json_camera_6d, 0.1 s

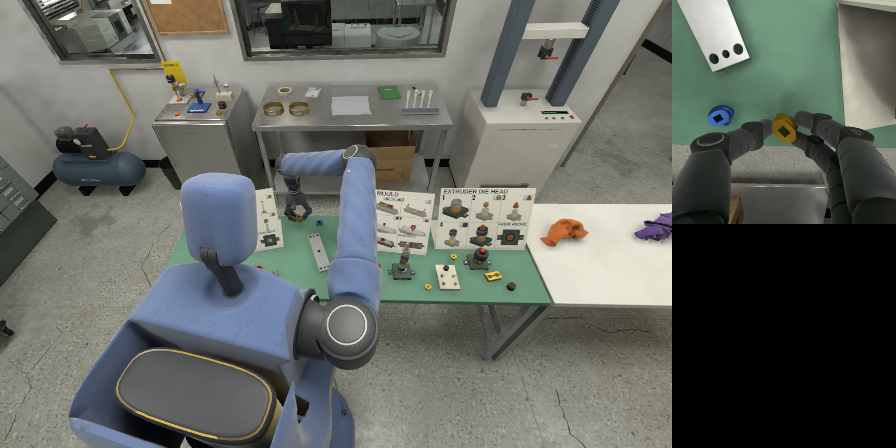R -191 -37 1625, 4 66 75, -100 -4 9, 22, tips 0 -24 176, 15 23 178, -15 19 178. Base. Camera 2012, -3 -67 -74
{"arm": {"position": [-0.191, -0.037, 1.625], "rotation": [-0.086, 0.746, -0.660, -0.996, -0.038, 0.086], "gripper": 0.022, "thumb": [0.000, -0.024, 0.176], "index": [0.015, 0.023, 0.178], "middle": [-0.015, 0.019, 0.178]}, "base": [0.000, 0.000, 0.000]}

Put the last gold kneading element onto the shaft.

{"arm": {"position": [-0.178, -0.044, 1.599], "rotation": [-0.045, 0.747, -0.663, -0.998, -0.009, 0.058], "gripper": 0.008, "thumb": [0.000, -0.018, 0.174], "index": [0.015, 0.017, 0.176], "middle": [-0.015, 0.014, 0.176]}, "base": [0.000, 0.000, 0.000]}
